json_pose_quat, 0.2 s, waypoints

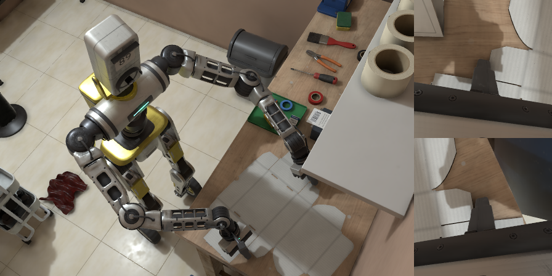R 648 -96 22, 54 -3 -84, -5 -100 0, 0. L 671 293 16, 55 -3 -83, -5 -100 0, 0. Base. Camera 911 -414 1560, -39 33 -86, 75 65 -9
{"right": {"position": [0.648, -0.096, 0.022], "rotation": [0.006, 0.959, -0.025, 0.283], "gripper": 0.000}, "left": {"position": [0.671, 0.293, 0.016], "rotation": [0.009, 0.957, -0.023, 0.288], "gripper": 0.000}, "base": [0.000, 0.000, 0.000]}

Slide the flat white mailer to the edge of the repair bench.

{"right": {"position": [0.635, -0.092, 0.013], "rotation": [0.009, 0.958, -0.035, 0.283]}, "left": {"position": [0.659, 0.299, 0.013], "rotation": [0.011, 0.959, -0.032, 0.281]}}
